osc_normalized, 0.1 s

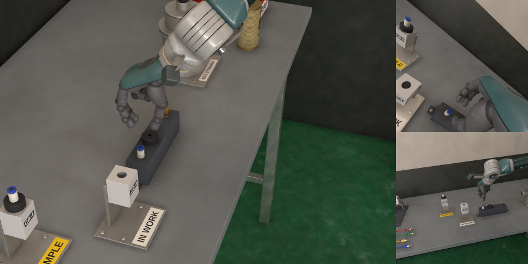R 627 -85 143, 0 1 -100, 98 -18 0, 26, tips 15 27 125, 24 67 126, 6 67 126, -9 40 66, -21 39 60. Base. Camera 414 777 836, 10 -77 -63, -99 -14 1

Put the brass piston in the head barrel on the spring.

[-0.013, -0.141, -0.023, 0.000, 0.000, 0.000, 0.47, 0.000, 0.000, 0.000, 0.000, 0.000, 0.000, 0.000, 0.000, 0.000, 0.000, 0.000, 0.000, 0.000, 0.000, 0.000, 0.000, 0.000, 0.000]
